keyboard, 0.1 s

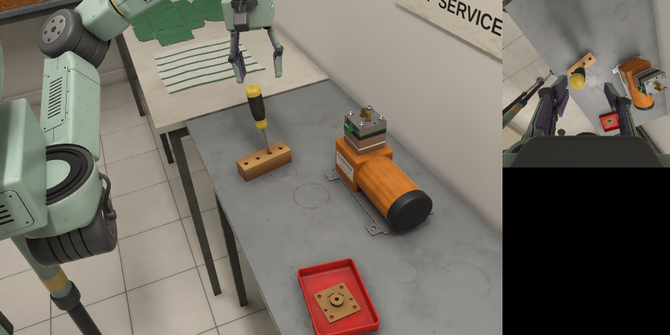R -31 420 792, 6 100 -1, 99 -6 -15, 62. Base. Camera 665, -7 64 76, 99 11 0

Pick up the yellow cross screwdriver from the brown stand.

> a1 f1 w1
